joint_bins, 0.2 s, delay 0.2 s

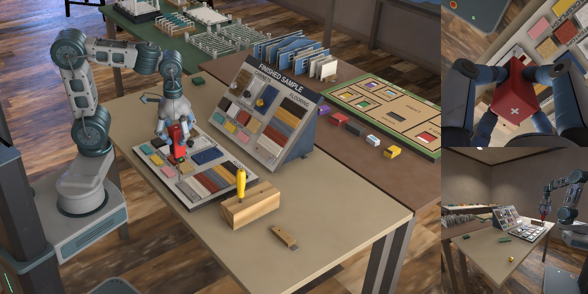R joints -36 80 -12 121 0 71 -31, 386 -84 229, 0 0 -100, 98 -21 0, 35, tips 0 -27 156, 27 0 156, 0 27 157, -27 0 156. Torso joints 575. Base. Camera -488 -1103 1137, 59 56 -58, 68 -73 -1

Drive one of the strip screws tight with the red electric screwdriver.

126 130 127 135 129 119 127 32 128 128 128 128 128 128 128 128 128 128 128 128 128 128 128 128
